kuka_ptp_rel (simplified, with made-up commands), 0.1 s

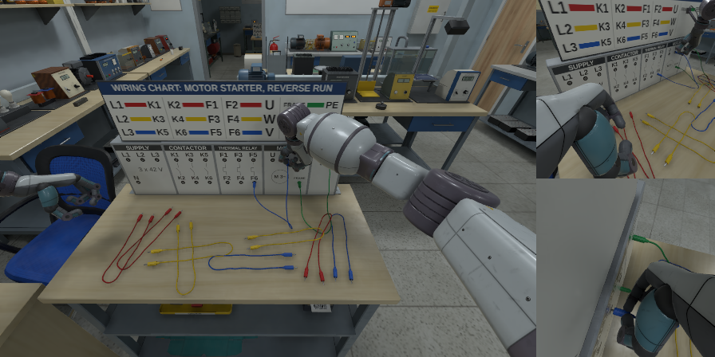R joints 87 20 -70 65 -126 89 -35, 920 -77 994, 34 48 -81, -7 -84 -53, 0, tips 24 43 133, 27 68 136, 9 56 78. L joints 106 80 -109 81 141 -51 -33, 643 542 1022, -16 -47 -87, -94 34 -1, 13, tips 24 -35 133, 26 -82 136, 8 -54 93. Torso joints 531. Base. Head 0 38. Camera 161 0 1520, 79 0 -62, 0 -100 0

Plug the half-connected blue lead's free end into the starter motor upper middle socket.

R: PTP_REL {A1 -0.10, A2 0.11, A3 0.02, A4 0.20, A5 -0.45, A6 -0.62, A7 0.65}
L: GRIP(12.8)
